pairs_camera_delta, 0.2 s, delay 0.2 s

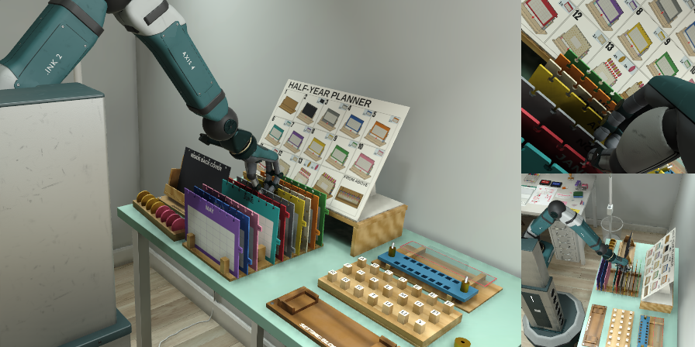R 8 37 1232, 7 90 44, 77 -33 55, 9, tips 15 35 124, 21 58 125, 4 59 125. Base. Camera 603, 5 -94 -34

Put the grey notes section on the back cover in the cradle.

position x=-1 y=+3 z=+0 rotation rx=-0.1 ry=+0.1 rz=+0.0 grip=-1 thumb thumb_x=+0 thumb_y=+2 thumb_z=+0 index index_x=+0 index_y=-2 index_z=+0 middle middle_x=+0 middle_y=-3 middle_z=+0
